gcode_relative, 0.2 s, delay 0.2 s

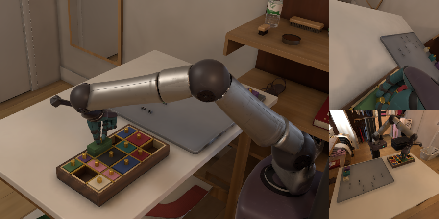R 617 130 88, -5 -1 -100, 29 -96 -1, 6, tips 15 35 125, 24 57 125, 6 57 126, -10 42 60, -22 40 54. Base. Camera -55 990 880, 39 -75 -53, -87 -50 6

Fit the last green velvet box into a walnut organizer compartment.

G91 G1 X0.0 Y0.0 Z0.0 A0.0 B0.0 C0.0 S0.0
